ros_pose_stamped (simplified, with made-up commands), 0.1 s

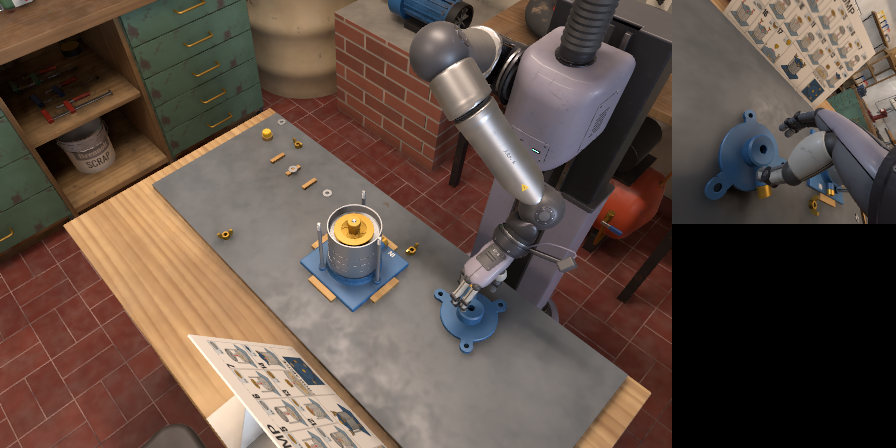R 393 116 948, 0 0 -100, 97 -24 0, 58, tips 12 4 104, 20 75 105, 6 75 105, -9 34 55. Base. Camera 883 305 1755, -41 -47 -78, -73 68 -3
pose: {position: {x: 0.3930, y: 0.1163, z: 0.9484}, orientation: {x: 0.789, y: 0.615, z: -0.002, w: 0.000}}
gripper: {position: 0.0580}
thumb: {thumb_x: 0.0125, thumb_y: 0.0040, thumb_z: 0.1042}
index: {index_x: 0.0197, index_y: 0.0745, index_z: 0.1051}
middle: {middle_x: 0.0056, middle_y: 0.0747, middle_z: 0.1048}
ring: {ring_x: -0.0087, ring_y: 0.0336, ring_z: 0.0551}
base: {forward: 0.0000, left: 0.0000, turn_left: 0.000}

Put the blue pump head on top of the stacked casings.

pose: {position: {x: 0.3920, y: 0.1179, z: 0.9456}, orientation: {x: 0.785, y: 0.619, z: -0.001, w: -0.002}}
gripper: {position: 0.0581}
index: {index_x: 0.0197, index_y: 0.0744, index_z: 0.1050}
middle: {middle_x: 0.0052, middle_y: 0.0751, middle_z: 0.1049}
ring: {ring_x: -0.0088, ring_y: 0.0337, ring_z: 0.0546}
base: {forward: -0.0001, left: -0.0001, turn_left: 0.000}
